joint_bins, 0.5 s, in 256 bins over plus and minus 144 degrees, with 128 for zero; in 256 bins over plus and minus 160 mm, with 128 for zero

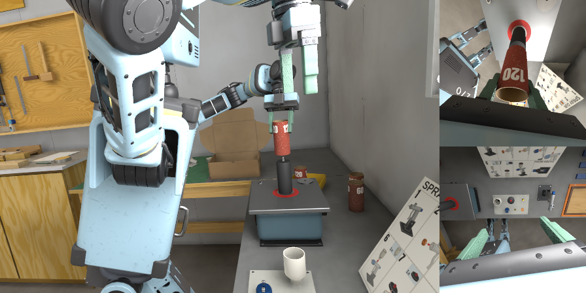R joints 6 134 46 102 -41 102 -140, 357 -298 514, 0 0 -100, 0 -100 0, 110. L joints 125 39 -84 101 125 -88 129, 424 104 365, -20 -37 -91, 88 -47 -1, 52. Torso joints 463. Base. Camera 194 -794 531, 2 98 -21, 99 -5 -12

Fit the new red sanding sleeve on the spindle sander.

128 128 128 128 128 128 128 255 125 129 127 130 125 131 128 118 128 128 128 128
